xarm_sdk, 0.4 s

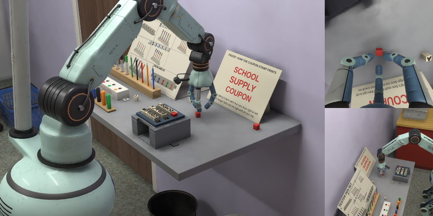R 557 126 44, 0 0 -100, 78 63 0, 28, tips 0 -22 146, 19 11 146, -19 11 146. Base. Camera -531 -1244 868, 50 75 -43, 82 -57 -4
arm.set_servo_cartesian([556.9, 125.6, 44.0, -179.8, -0.2, 128.8])
arm.set_gripper_position(166)
arm.move_thumb(0.0, -21.9, 146.4)
arm.move_index(18.6, 11.0, 146.3)
arm.move_middle(-19.1, 11.3, 146.2)
base.move(0.0, 0.0, 0.0)

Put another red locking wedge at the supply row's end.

arm.set_servo_cartesian([556.9, 126.6, 24.5, -179.9, -0.2, 128.8])
arm.set_gripper_position(167)
arm.move_thumb(0.0, -21.6, 146.4)
arm.move_index(18.7, 11.0, 146.2)
arm.move_middle(-18.9, 11.4, 146.3)
